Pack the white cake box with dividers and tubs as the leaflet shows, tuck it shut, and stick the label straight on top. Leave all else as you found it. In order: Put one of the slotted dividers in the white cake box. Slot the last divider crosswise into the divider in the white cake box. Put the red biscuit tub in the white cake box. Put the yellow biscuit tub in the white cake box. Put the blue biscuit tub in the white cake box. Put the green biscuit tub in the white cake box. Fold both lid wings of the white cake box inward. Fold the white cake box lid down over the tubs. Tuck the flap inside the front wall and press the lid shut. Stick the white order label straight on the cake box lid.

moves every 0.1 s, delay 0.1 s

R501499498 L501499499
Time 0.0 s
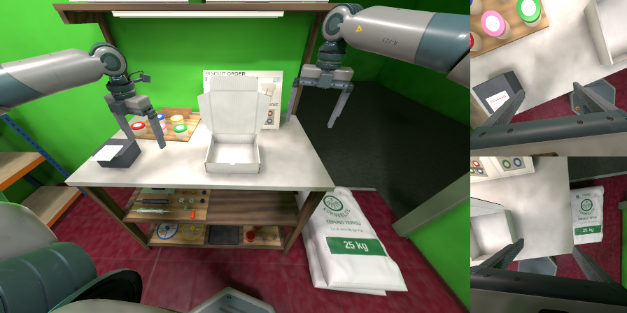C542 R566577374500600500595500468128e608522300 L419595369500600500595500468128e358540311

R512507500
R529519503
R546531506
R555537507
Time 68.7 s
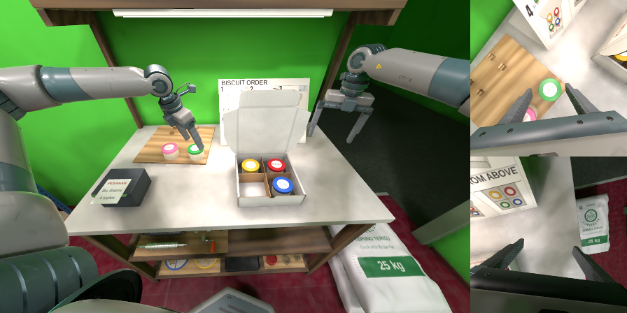C542 R594596378500600500595500468128e621535297 L459606383518597519573500431086e373536328

hold
hold
L501499498
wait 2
L502513499
L502526499
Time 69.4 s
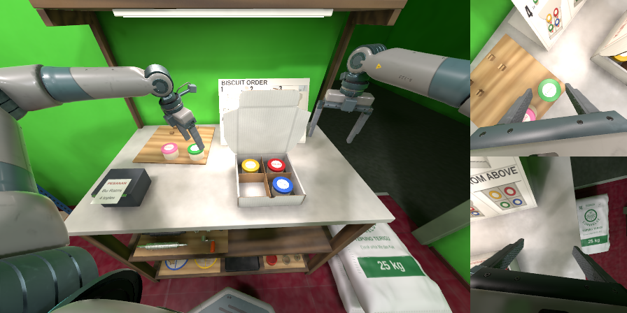C542 R594596378500600500595500468128e621535297 L459606383518597519573500431086e373536328

L502531499
L502525499
L501514499
hold
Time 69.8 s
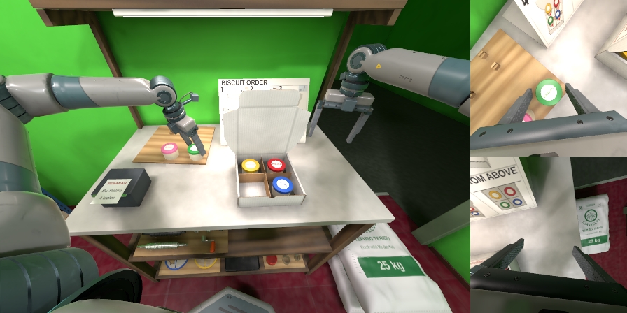C542 R594596378500600500595500468128e621535297 L460615383518597519573500431086e373539329

hold
L501499499500500500494
hold
hold
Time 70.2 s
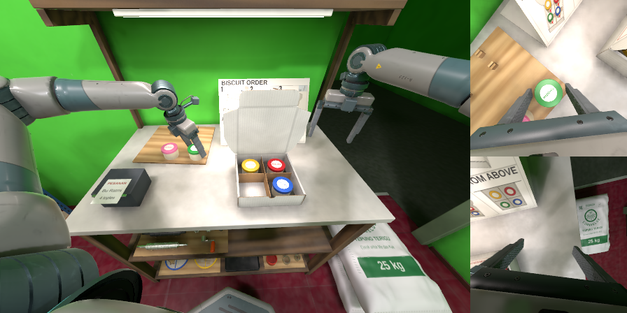C542 R594596378500600500595500468128e621535297 L460616383518597519573500431080e373540329

L500498499500500501494
hold
L500498499500500500494
hold
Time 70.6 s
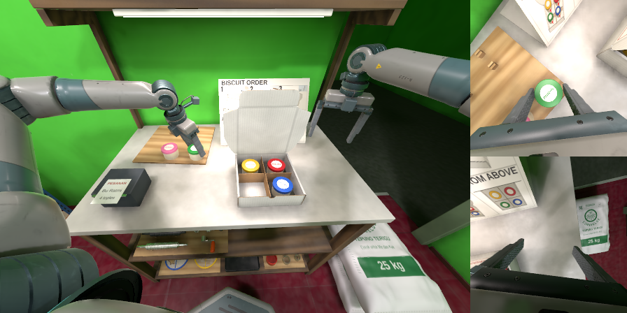C542 R594596378500600500595500468128e621535297 L460616383517597519573500431068e374539330

L501499499501500500494
hold
L501499498
L501499498500500500500
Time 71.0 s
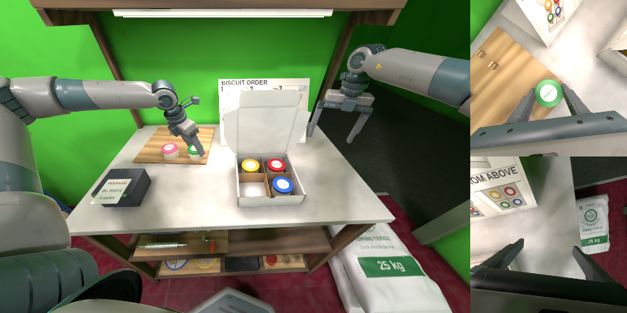C542 R594596378500600500595500468128e621535297 L460616383518597519573500431067e374539330

L501499498500500500494
hold
L500499499
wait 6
L500484499
